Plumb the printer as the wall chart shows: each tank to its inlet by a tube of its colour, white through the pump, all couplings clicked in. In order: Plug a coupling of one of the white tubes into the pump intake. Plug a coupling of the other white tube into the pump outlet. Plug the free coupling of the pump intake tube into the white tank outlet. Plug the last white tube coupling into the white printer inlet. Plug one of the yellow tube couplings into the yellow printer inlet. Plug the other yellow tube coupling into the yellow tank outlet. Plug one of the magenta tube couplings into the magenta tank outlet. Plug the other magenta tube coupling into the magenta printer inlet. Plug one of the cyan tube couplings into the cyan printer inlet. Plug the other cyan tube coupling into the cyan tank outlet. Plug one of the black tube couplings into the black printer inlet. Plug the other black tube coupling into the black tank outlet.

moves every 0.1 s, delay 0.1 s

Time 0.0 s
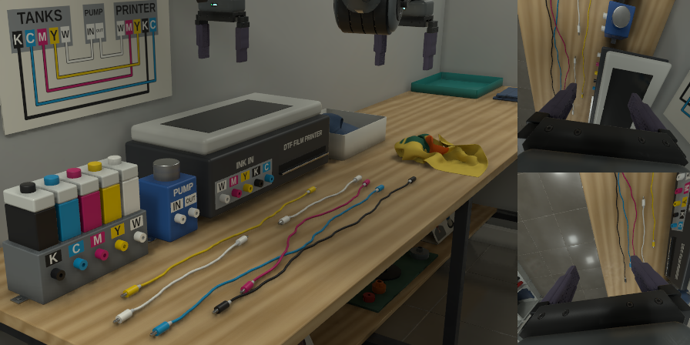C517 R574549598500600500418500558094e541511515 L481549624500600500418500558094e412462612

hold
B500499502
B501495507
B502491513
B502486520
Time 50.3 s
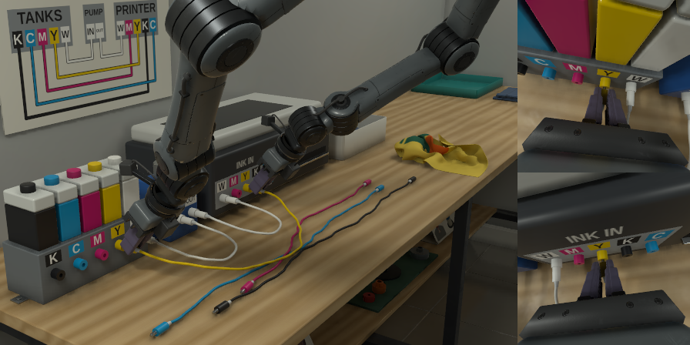C517 R499625627449578537558499582012e605543626 L439625544449578536558500581012e484516464

R484493511 L483493510
R485493511
hold
R492495506 L491495505
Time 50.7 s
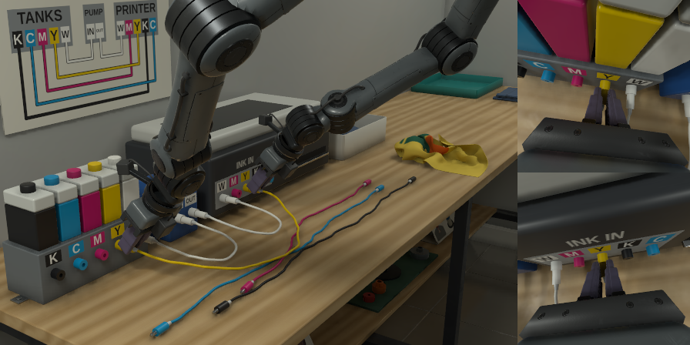C517 R498625628449578536558499582012e604543626 L438625544449578536558500581012e484516465

R496497503 L496497502
R500499501 L499498500
R502500499 L502499498
R503500499 L502499498
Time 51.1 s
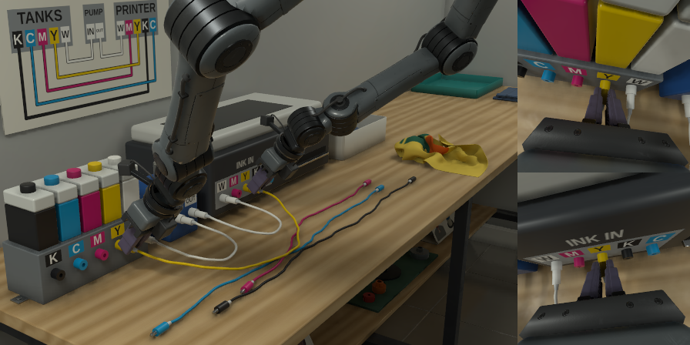C517 R498625628447577537558500582012e605543626 L438625544448577537558500581012e485517464

hold
hold
R502499500 L501499499
R500499500500500500530 L500499499500500500530
L500499500
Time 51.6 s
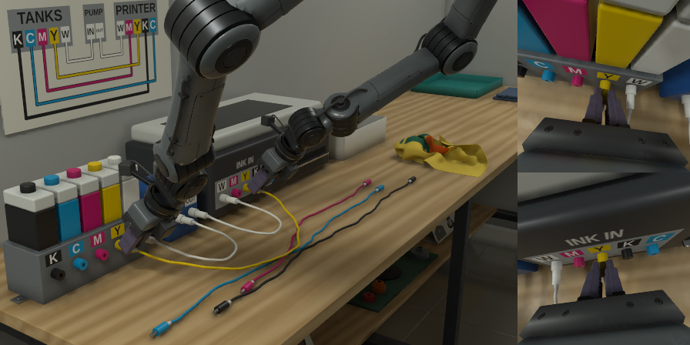C517 R498625628447576537558500582012e606543626 L438625544448576537558500581012e485517464

hold
hold
L500500499
hold
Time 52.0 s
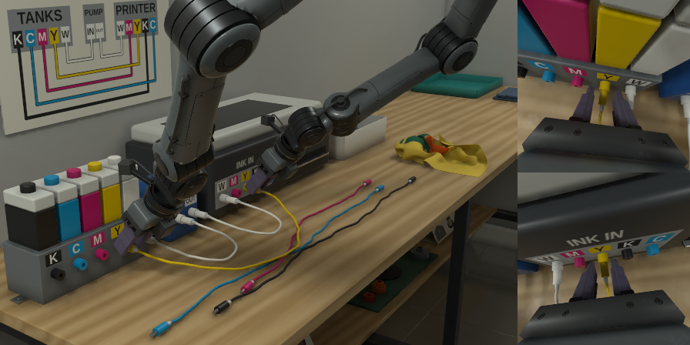C517 R498625628447576537558500582042e606543626 L438625544447576538558500581042e485517464

hold
hold
R501499500 L501499500
R502493499 L503491498
R505485498500501500500 L506482496500499500500
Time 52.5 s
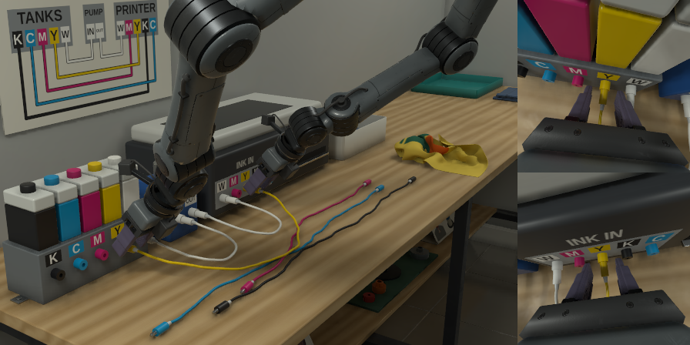C517 R498624628447576537558500582042e606543627 L439623544447576537558500581042e484516463

R510478498500503500500 L511476494500495500500
R516475501500506500500 L516476493500491500500
R522483508500510500500 L519486494500486500500
R525495514500514500500 L520497495500483500500
